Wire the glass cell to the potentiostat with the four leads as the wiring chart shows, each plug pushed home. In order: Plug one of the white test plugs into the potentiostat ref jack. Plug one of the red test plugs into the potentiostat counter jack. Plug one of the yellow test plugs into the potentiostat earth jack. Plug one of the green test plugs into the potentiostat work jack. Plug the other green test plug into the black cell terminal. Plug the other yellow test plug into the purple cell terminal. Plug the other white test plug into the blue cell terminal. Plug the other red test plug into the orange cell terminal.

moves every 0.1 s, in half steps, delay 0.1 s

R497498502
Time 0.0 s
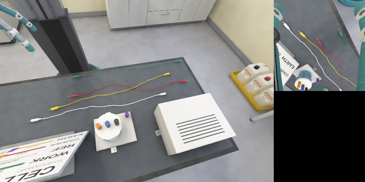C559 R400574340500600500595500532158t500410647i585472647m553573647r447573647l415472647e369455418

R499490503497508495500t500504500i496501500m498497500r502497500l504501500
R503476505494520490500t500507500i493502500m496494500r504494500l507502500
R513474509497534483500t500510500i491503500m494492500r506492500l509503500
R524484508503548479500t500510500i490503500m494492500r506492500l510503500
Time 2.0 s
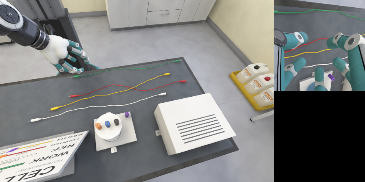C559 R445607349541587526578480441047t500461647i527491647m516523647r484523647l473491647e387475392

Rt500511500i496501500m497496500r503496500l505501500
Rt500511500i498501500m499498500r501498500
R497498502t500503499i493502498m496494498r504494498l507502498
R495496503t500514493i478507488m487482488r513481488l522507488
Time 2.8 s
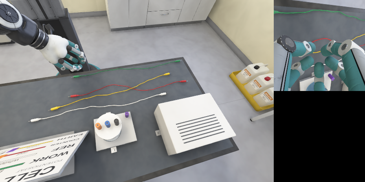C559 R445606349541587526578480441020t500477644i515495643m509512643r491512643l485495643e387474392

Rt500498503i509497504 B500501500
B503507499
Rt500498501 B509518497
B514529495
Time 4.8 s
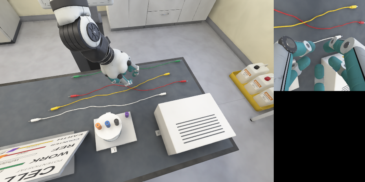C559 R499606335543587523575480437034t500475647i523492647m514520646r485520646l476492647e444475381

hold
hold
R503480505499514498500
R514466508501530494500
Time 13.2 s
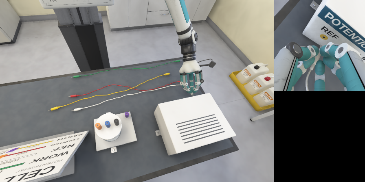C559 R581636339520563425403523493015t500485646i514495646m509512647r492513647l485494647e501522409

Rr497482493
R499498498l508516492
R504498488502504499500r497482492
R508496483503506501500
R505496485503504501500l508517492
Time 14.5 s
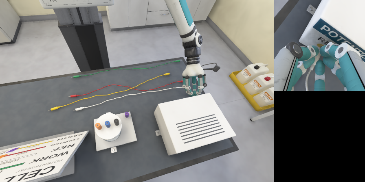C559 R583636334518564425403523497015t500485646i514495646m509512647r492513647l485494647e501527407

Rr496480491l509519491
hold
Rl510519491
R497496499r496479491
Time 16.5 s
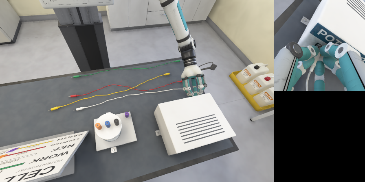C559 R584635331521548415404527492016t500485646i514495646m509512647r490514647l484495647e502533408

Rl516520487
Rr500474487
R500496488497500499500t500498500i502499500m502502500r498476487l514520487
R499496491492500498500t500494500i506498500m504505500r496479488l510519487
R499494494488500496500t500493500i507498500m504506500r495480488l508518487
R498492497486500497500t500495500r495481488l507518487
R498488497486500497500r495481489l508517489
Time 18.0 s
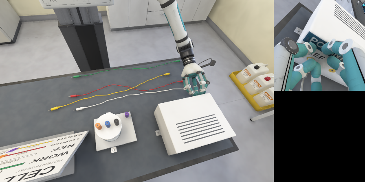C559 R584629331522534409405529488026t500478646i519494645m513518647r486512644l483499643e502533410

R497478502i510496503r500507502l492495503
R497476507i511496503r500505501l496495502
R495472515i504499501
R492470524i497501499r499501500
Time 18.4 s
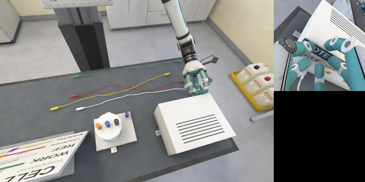C559 R584624332523534409405530488033t500475646i529491648m514520647r487519646l475493646e502528411

R490464532
R489466535i496501499l501500500
R492480521
hold
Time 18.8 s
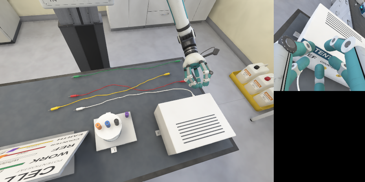C559 R582618338523534409405530487034t500475646i525492647m515520647r486520646l475492647e502520414

hold
hold
R497484507505492508500
R497472514513482518500
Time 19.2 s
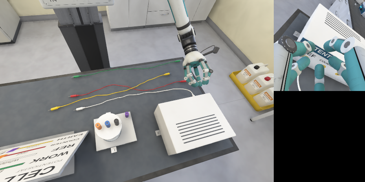C559 R582617339524537410405527486034t500475646i524492647m515520647r486520646l476493647e501518414

R495468522521468527500
R494474528527458535500
R491480531529452536500
R493488535530448533500
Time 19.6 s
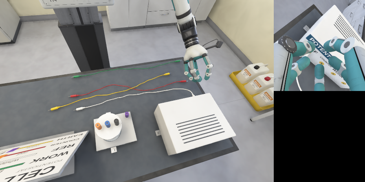C559 R582613344535555424407511465034t500475646i524492647m515520647r486520646l476493647e494500412

R494496532528448525500
R495504529522454517500
R491510527520458513500
R492512524518462510500
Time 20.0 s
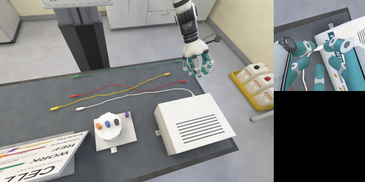C559 R581614352547576455427504432034t500475646i524492647m515520647r486520646l476493647e488491408

R496510519514470503500
R494512513509478499500
R493512511506484499500
R493506507
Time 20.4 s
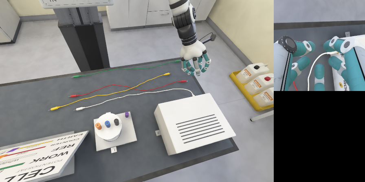C559 R581617356552580470441509420034t500475646i524492647m515520647r486520646l476493647e486491405

hold
hold
hold
hold
R493480504497486502500
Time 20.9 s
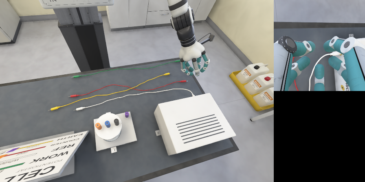C559 R581617356553580470441509420034t500475646i524492647m515520647r486520646l476493647e486491404

R493464507494470501500
R489474509500460500500
R487496513510456496500
R489524516515462490500
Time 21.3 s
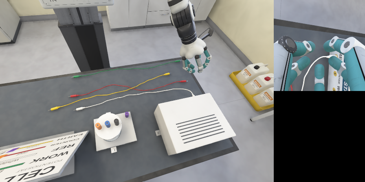C559 R580612358558580483462508408034t500475646i524492647m515520647r486520646l476493647e482488401

R492546517518470484500
R494560518516478480500
R492566517510486482500
R492566514503490486500
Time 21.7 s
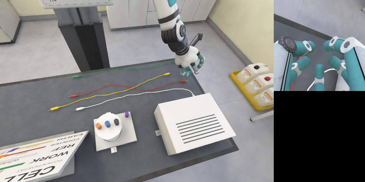C559 R579625362569572506484523404034t500475646i524492647m515520647r486520646l476493647e484498393

R494560513499490491500
R495550510497492495500
R496540505
R497522502499498498500
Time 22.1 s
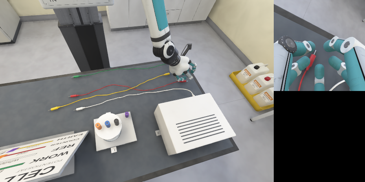C559 R579636364571570509491523403034t500475646i524492647m515520647r486520646l476493647e487508390

R497506502
hold
hold
R501510494498500501500
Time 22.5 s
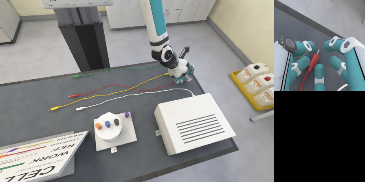C559 R579638364571569510491522403034t500475646i524492647m515520647r486520646l476493647e487509390

R504524488498498501500
R502524492
R498516497
R498510501500500500500
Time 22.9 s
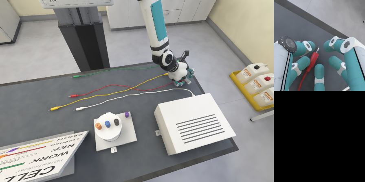C559 R579643362571570510492522403034t500475646i524492647m515520647r486520646l476493647e488514388

R498506501t500501500i498501500m499498500r500499500l502500500
R498504501t500505500i495502500m497496500r502496500l505501500
R497504502t500508500i495502500r505494500
R497504502t500505500i494502500m497496500r503497500l505502500
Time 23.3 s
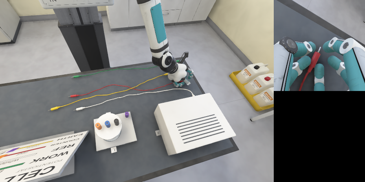C559 R579645362571570510492522403024t500481647i520493647m512517647r488517647l481493647e488516388

R497504502t500505500i494502500m497496500r503496500l505502500
R498504501t500504500m497496500r502496500l504503500
R498504501t500503499i495502497m497496498r501495498l503503498
Rt500506497i491503495m494492495r504491496l508505496
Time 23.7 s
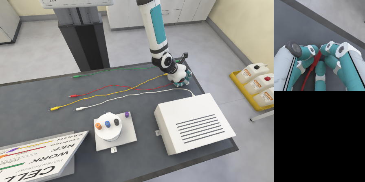C559 R579646362571570510492522403016t500485646i515495647m510513647r493515646l485492646e489517388

Rt500501500i499500500m499499500r499497500l501503500
Rt500499501r497497501l500504501
R499498503
Rr496496501l499505501
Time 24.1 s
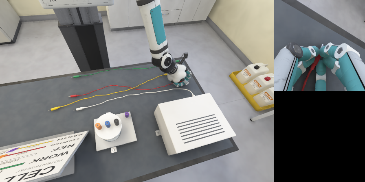C559 R579646362571570510492522403014t500485646i514495647m509512647r493515647l486492647e489517388

Rl499506500
R498496501r495495500
R498492501l499507500
R497486502r495494499l499507499
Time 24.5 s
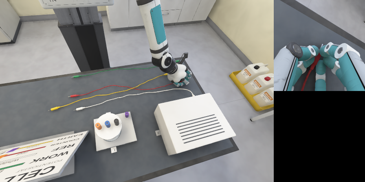C559 R580645362571570510492522403015t500485646i514495647m509512647r491515648l484493648e489516388

R497480502l501508498
R497474502r497493498
R498468501l504508497
R498464501r499492497
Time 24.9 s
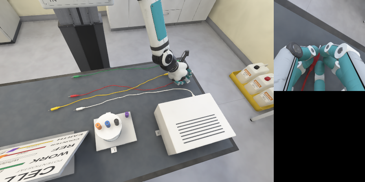C559 R579640362571570510492522403016t500485646i514495647m509512647r490515648l482494648e488512389

R498468501r499491496l505508496
R498480501l506508496
Rr499491496
Rr499490496l506509495
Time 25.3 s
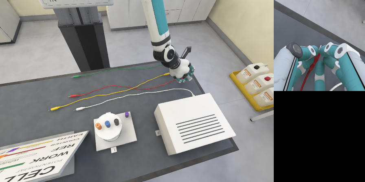C559 R580636362571570510492522403016t500485646i514495647m509512647r490514647l483494648e487509389

Rr500490496l507509495
Rr500489496
Rl507509495
Rl507510495
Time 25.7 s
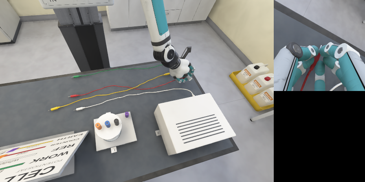C559 R580636362571570510492522403015t500485646i514495647m509512647r491514647l484494647e487509389

Rr499488496l508510495
R497492502501502502500r499488495l508511495
R497474502500510507500
R494458501501520513500r499488495
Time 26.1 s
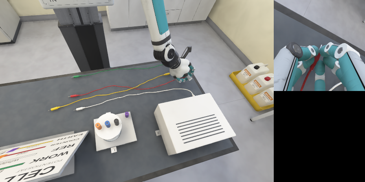C559 R579634362569572508488522403015t500485646i514495647m509512647r492514647l485494647e486506391

R490454499502532518500r498487495l508511494
R486458497501540521500l508512494
R487468494499536517500
R490482495497526511500r498486495
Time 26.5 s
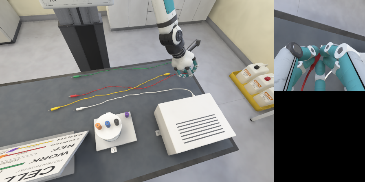C559 R577626360559580492461519410015t500485646i514495647m509512647r492514647l485494647e485495398

R491492496499518506500l508513494
R492494498498516504500r497486495
R492494498497516502500l508513493
R492494498498514501500r497485494
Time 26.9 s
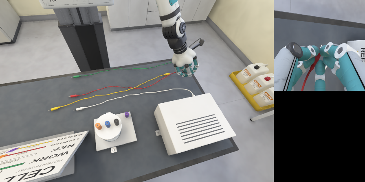C559 R576625359555582483449516416015t500485646i514495647m509512647r492514647l485494647e485493400

R492494498499514503500l508514493
R490496499499514506500l508514493
R491496501499516506500
R492494498498516504500r496484494
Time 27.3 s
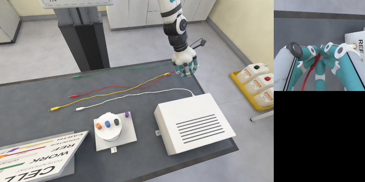C559 R574624358550583476439514422015t500485646i514495647m509512647r492514647l485494647e486492402

R493494497497514502500l508515493
R489496497497516502500
R486502492496524500500
R485504488493530497500r496483493
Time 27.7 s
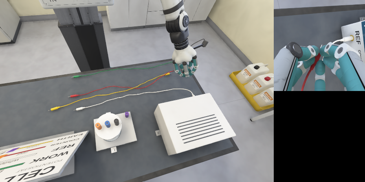C559 R572624356543583466426511433015t500485646i514495647m509512647r492514647l485494647e487492404

R485504488491532496500l508516492
R484506486492534498500
R484508486492534498500r495483493
R482516476489542493500r495482493
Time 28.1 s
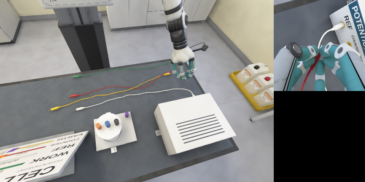C559 R570626352536580452413509451014t500485646i514495647m509512647r492513647l485494647e489495407

R482524460482552486500l509517492
R485530453479552482500
R489530453480544479500
R494526457484534482500
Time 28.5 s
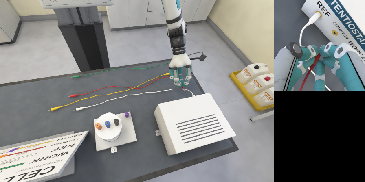C559 R567633340523568430403519487014t500485646i514495647m509512647r492513647l485494647e495506407

R498520463489522486500r495481493l509518491
R499512475492512491500
R498504489
R497498499499502498500l510518491
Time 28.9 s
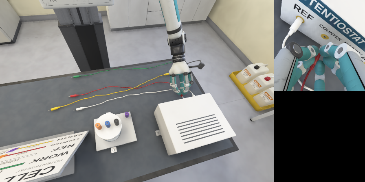C559 R567635335520563425403524494015t500485646i514495647m509512647r491514647l485494647e497514405

Rr496480492
Rl510519491
Rr496480491
R501498494
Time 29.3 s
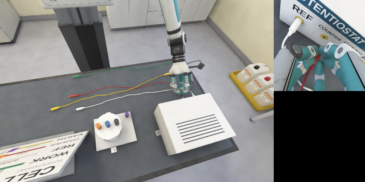C559 R567635335520563425403524494015t500485646i514495647m509512647r491514647l485494647e497514405

R505498485503500501500r496479491l510519490
R504498481504500500500r496479491
R504498483l511520490
R501498490
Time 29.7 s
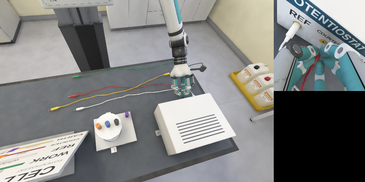C559 R568636331520565426403524495015t500485646i514495647m509512647r491513647l485494647e497515403

R500496496r497479490
R498496497r497478490l511520489
R500496496
R500498496
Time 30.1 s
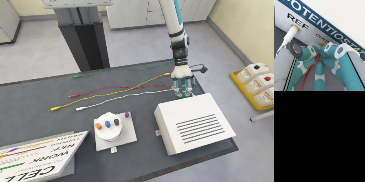C559 R569635330520565426403524495015t500485646i514495647m509512647r491513647l485494647e497516403

R498498497l511521489
hold
R499496498r497477489
hold
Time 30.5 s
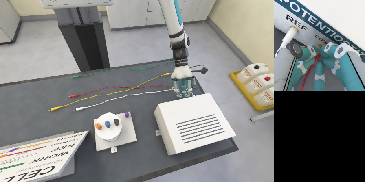C559 R569636330520565426403524495015t500485646i514495647m509512647r491513647l485494647e497516402

Rl511521488
hold
Rl511522488
R498496497497500499500
R498496497492500498500r497476489
R497496499486500497500r497476488
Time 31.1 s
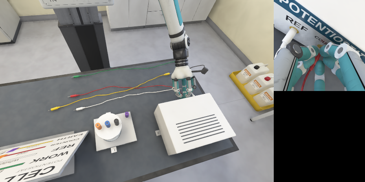C559 R569635329520564426403524494015t500485646i514495647m509512647r491514647l485495647e497517402

R497494502482500494500
R498494504481500496500l513522487
R498496504481500496500r498475488
R498498504482500494500r498475487
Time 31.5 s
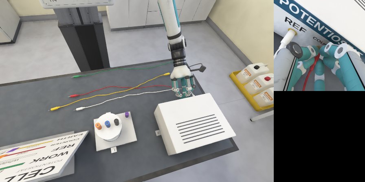C559 R569635330522552418404526491015t500485646i514495647m509512647r490514647l484495647e499520404

R497498499488500496500r498474487
R500496493l514523486
R501496487497500499500
R502496485r499473486l515523486
